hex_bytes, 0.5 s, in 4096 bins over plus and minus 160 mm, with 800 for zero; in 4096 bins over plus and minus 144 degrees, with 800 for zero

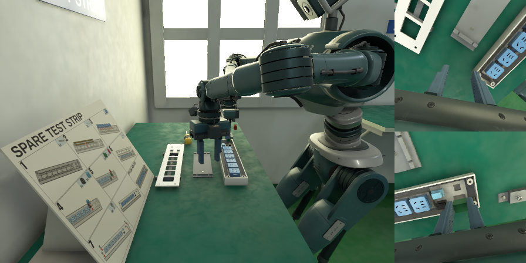R 128 344 1055, 0 100 0, -1 0 100, 25. L 36 315 736, 0 100 0, 94 -1 35, 43. Base. Camera 402, 0 30 96, 100 0 0

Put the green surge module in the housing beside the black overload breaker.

7F77E890B800800800FFF8008008008008008009CE800800800
